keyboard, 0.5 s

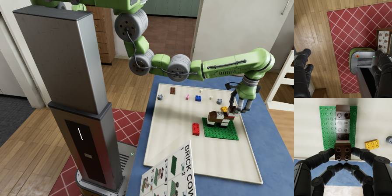R 430 579 608, 0 100 0, 10 0 100, 30, tips 18 -23 146, 18 23 146, -18 7 146, -18 -7 146. L -458 583 1316, 0 100 0, 95 0 -32, 126, tips 18 74 147, 18 -74 147, -18 -74 147, -18 74 147. Base. Camera 1580, 1 65 76, 100 -1 0

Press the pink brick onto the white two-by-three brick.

R> a1 r14 z18 thumb 0 -9 1 index 0 8 1 middle 0 22 2 ring 0 -21 1
